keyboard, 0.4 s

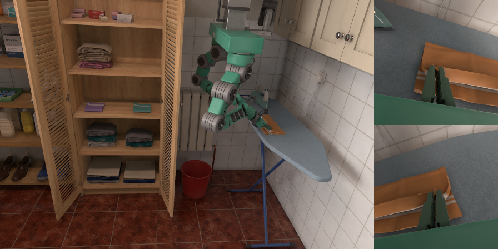R 611 805 1627, 84 54 8, 9 0 -100, 5. L 587 805 1826, 84 54 8, 9 0 -100, 6. Base. Camera 1705, 3 44 90, 100 -6 0

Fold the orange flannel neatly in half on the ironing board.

R> a4 r3 s9 z26 L> a5 r3 w8 z27
